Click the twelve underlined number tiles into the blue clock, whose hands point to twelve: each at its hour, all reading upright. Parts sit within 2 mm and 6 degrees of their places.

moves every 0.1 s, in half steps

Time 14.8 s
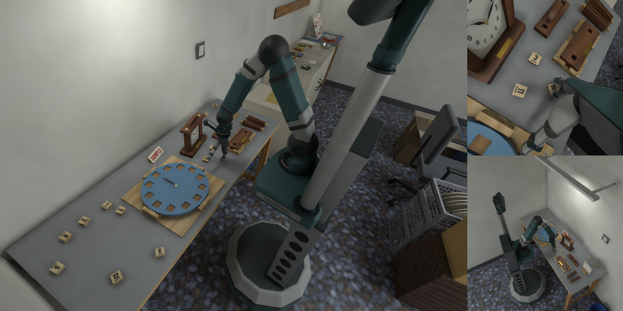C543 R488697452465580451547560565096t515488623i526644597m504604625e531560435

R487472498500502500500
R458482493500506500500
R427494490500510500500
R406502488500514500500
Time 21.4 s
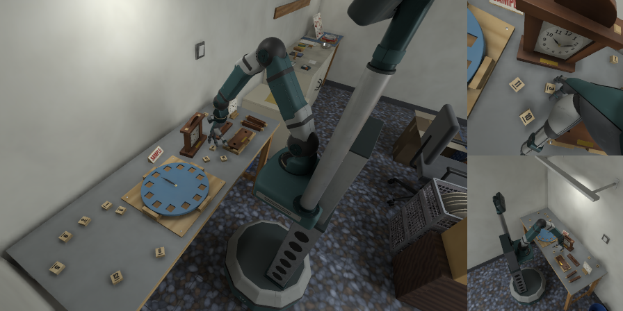C543 R493694473538580453450560562096t515488623i526642598m504604626e531565446

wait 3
R500502500
R500506497
R500520497501498501500
R500530500
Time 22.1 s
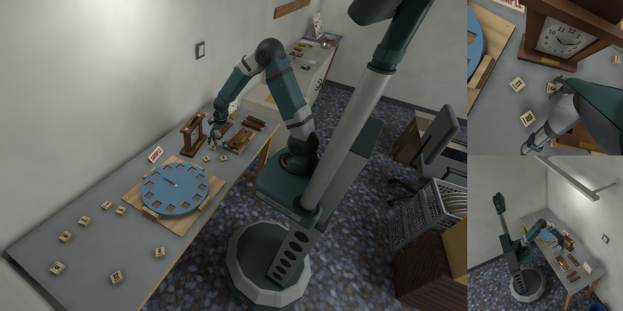C543 R493697473538580454449560562096t515488623i526642598m504604626e530566447

R501526501500498500500
R503516503500494500500
R508508509500478500500
R514502514500458500500
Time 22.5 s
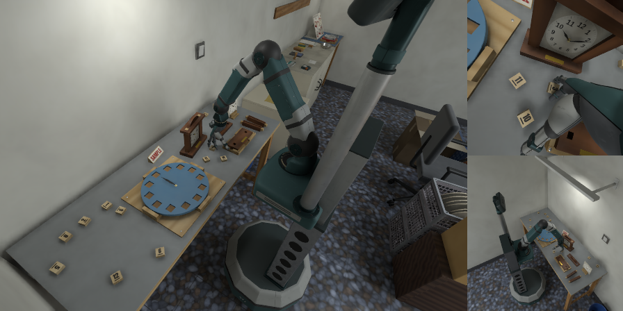C543 R494700474543580459442560555096t515488623i526642598m504604626e528568449

R518500524500438500500
R520500533500424500500
R516500540500418500500
R509500541500416500500
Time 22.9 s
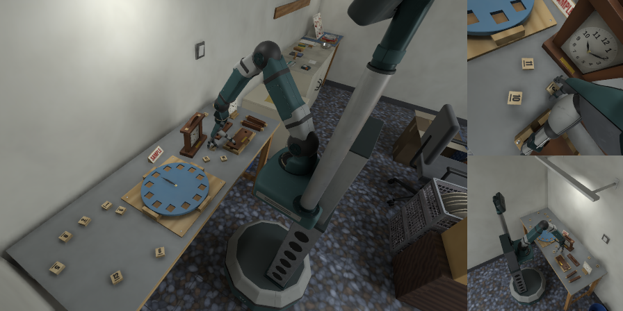C543 R499700483559580489421560515096t515488623i526642598m504603626e529570451

R502500542500414500500
R498500544500412500500m500501499
R491500539500418500500
R486500532500428500500
